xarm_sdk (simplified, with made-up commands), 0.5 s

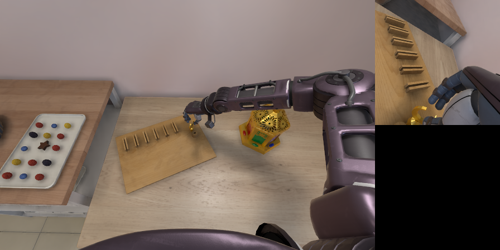R 507 -19 91, 2 4 -100, 50 87 5, 17, tips 12 25 104, 20 54 105, 5 54 105, -8 34 55, -18 33 50. Base. Head 0 56. Camera 122 -2 632, 56 0 -83, 0 -100 0
arm.set_servo_cartesian([506.6, -19.1, 90.7, 177.2, 0.0, 150.3])
arm.set_gripper_position(177)
arm.move_thumb(12.4, 24.6, 104.3)
arm.move_index(19.6, 53.8, 105.3)
arm.move_middle(5.5, 54.2, 105.1)
arm.move_ring(-8.2, 33.8, 55.5)
arm.move_little(-18.1, 33.2, 50.0)
base.move(0.0, 0.0, 0.0)
head.move(0.0, 55.9)

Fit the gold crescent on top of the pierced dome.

arm.set_servo_cartesian([507.0, -19.6, 59.1, 176.6, 0.0, 150.3])
arm.set_gripper_position(82)
arm.move_thumb(12.4, 29.6, 104.3)
arm.move_index(19.6, 48.8, 105.3)
arm.move_middle(5.5, 49.2, 105.1)
arm.move_ring(-8.1, 33.9, 54.8)
arm.move_little(-17.9, 33.2, 50.6)
base.move(0.1, -0.1, 0.0)
